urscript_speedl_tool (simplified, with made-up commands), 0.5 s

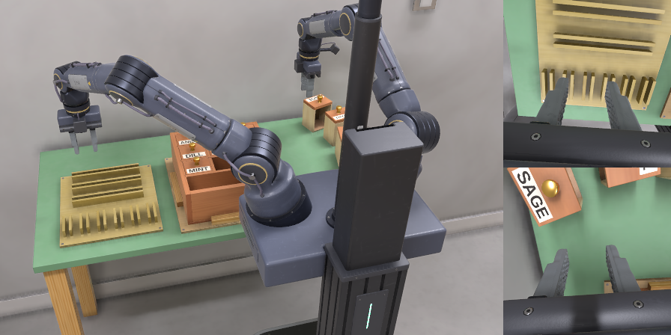R 188 975 1766, 0 100 0, 28 0 -96, 40. L -466 942 1372, 1 100 0, 97 0 24, 40. Base. Camera 1147, 0 59 81, 100 0 0

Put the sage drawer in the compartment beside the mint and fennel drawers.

right: speedl(in_tool([0.118, -0.069, 0.004, 0.01, 0.00, 0.43]), a=5)
right: rq_move(163)
left: speedl(in_tool([0.000, 0.000, 0.000, 0.00, 0.00, 0.00]), a=5)
left: rq_move(163)
set_base([0.000, 0.000, 0.000])
